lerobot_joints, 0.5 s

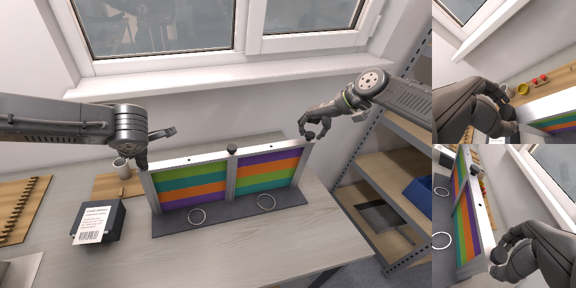R joints 95 48 -100 61 123 -60 -51, 634 -302 263, -1 -1 -100, 58 81 -1, 33, tips 12 17 104, 20 62 106, 5 62 106, -8 34 54, -18 33 48. L joints 117 39 -125 115 66 -76 111, 528 188 261, 0 -1 -100, -85 -53 1, 32, tips 13 -17 105, 20 -62 105, 5 -62 105, -9 -34 53, -18 -33 47. Torso joints 737. Base. Head -1 41. Camera 139 -2 665, 75 -1 -66, -2 -100 0
{"right_j1.pos": 94.7, "right_j2.pos": 48.1, "right_j3.pos": -100.2, "right_j4.pos": 60.8, "right_j5.pos": 123.2, "right_j6.pos": -60.2, "right_j7.pos": -50.5, "right_grip.pos": 41, "right_thumb_x.pos": 12.3, "right_thumb_y.pos": 16.9, "right_thumb_z.pos": 104.4, "right_index_x.pos": 20.0, "right_index_y.pos": 62.3, "right_index_z.pos": 105.8, "right_middle_x.pos": 4.7, "right_middle_y.pos": 62.1, "right_middle_z.pos": 105.6, "right_ring_x.pos": -8.5, "right_ring_y.pos": 33.7, "right_ring_z.pos": 53.5, "right_little_x.pos": -18.3, "right_little_y.pos": 33.2, "right_little_z.pos": 47.8, "left_j1.pos": 117.3, "left_j2.pos": 39.2, "left_j3.pos": -124.9, "left_j4.pos": 114.7, "left_j5.pos": 65.7, "left_j6.pos": -75.8, "left_j7.pos": 111.1, "left_grip.pos": 40, "left_thumb_x.pos": 13.4, "left_thumb_y.pos": -16.6, "left_thumb_z.pos": 104.8, "left_index_x.pos": 19.9, "left_index_y.pos": -61.6, "left_index_z.pos": 105.3, "left_middle_x.pos": 4.8, "left_middle_y.pos": -61.8, "left_middle_z.pos": 105.3, "left_ring_x.pos": -8.5, "left_ring_y.pos": -33.6, "left_ring_z.pos": 53.2, "left_little_x.pos": -18.1, "left_little_y.pos": -33.3, "left_little_z.pos": 47.4, "t1.pos": 737.4, "forward.pos": 0.0, "left.pos": 0.0, "turn_left.pos": 0.0, "pan.pos": -1.0, "tilt.pos": 41.4}

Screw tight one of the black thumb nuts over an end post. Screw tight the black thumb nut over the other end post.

{"right_j1.pos": 91.6, "right_j2.pos": 41.1, "right_j3.pos": -95.6, "right_j4.pos": 45.8, "right_j5.pos": 129.4, "right_j6.pos": -74.6, "right_j7.pos": -73.5, "right_grip.pos": 40, "right_thumb_x.pos": 11.8, "right_thumb_y.pos": 17.1, "right_thumb_z.pos": 104.4, "right_index_x.pos": 20.0, "right_index_y.pos": 61.2, "right_index_z.pos": 105.8, "right_middle_x.pos": 4.7, "right_middle_y.pos": 62.1, "right_middle_z.pos": 105.5, "right_ring_x.pos": -8.4, "right_ring_y.pos": 33.6, "right_ring_z.pos": 55.4, "right_little_x.pos": -17.5, "right_little_y.pos": 33.2, "right_little_z.pos": 49.4, "left_j1.pos": 121.7, "left_j2.pos": 29.7, "left_j3.pos": -131.1, "left_j4.pos": 109.5, "left_j5.pos": 76.7, "left_j6.pos": -79.8, "left_j7.pos": 126.1, "left_grip.pos": 40, "left_thumb_x.pos": 12.8, "left_thumb_y.pos": -16.9, "left_thumb_z.pos": 104.8, "left_index_x.pos": 20.0, "left_index_y.pos": -60.8, "left_index_z.pos": 105.3, "left_middle_x.pos": 4.8, "left_middle_y.pos": -61.8, "left_middle_z.pos": 105.2, "left_ring_x.pos": -8.4, "left_ring_y.pos": -33.8, "left_ring_z.pos": 55.7, "left_little_x.pos": -17.9, "left_little_y.pos": -33.8, "left_little_z.pos": 48.8, "t1.pos": 736.7, "forward.pos": -0.1, "left.pos": 0.0, "turn_left.pos": 0.0, "pan.pos": -1.0, "tilt.pos": 41.4}
